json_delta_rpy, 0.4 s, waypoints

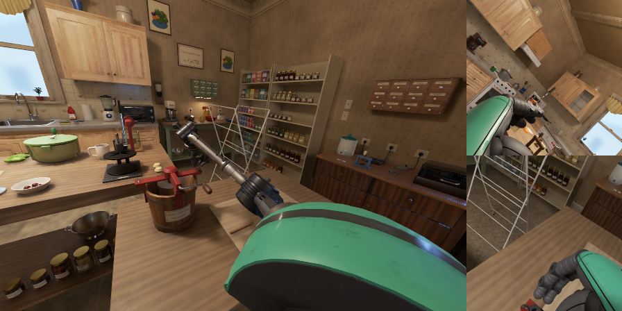R 546 -603 1075, 30 -6 -95, -19 -98 0, 20, tips 16 28 124, 23 61 124, 6 64 126, -10 42 56, -22 41 52. L 528 255 1245, 83 -54 9, -51 -82 -25, 96, tips 15 12 123, 21 -106 124, 4 -106 125, -13 -107 122, -28 -104 102. Base. Head -60 18. Camera 74 -81 1386, 45 -82 -35, -86 -50 7

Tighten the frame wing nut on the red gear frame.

{"right": {"position": {"x": 5.2, "y": 2.2, "z": 2.7}, "rotation": {"roll": 2.9, "pitch": 15.4, "yaw": 50.7}, "grip": 0.48, "thumb": {"thumb_x": -1.0, "thumb_y": -12.0, "thumb_z": 0.0}, "index": {"index_x": 1.0, "index_y": 15.0, "index_z": 1.0}, "middle": {"middle_x": 0.0, "middle_y": 13.0, "middle_z": -1.0}, "ring": {"ring_x": 0.0, "ring_y": -2.0, "ring_z": 6.0}, "little": {"little_x": 1.0, "little_y": -2.0, "little_z": 5.0}}, "left": {"position": {"x": 1.2, "y": 0.0, "z": 0.0}, "rotation": {"roll": 0.0, "pitch": 0.1, "yaw": 0.1}}, "base": {"forward": 0.4, "left": -0.1, "turn_left": 0.0}, "head": {"pan": 0.1, "tilt": 0.0}}
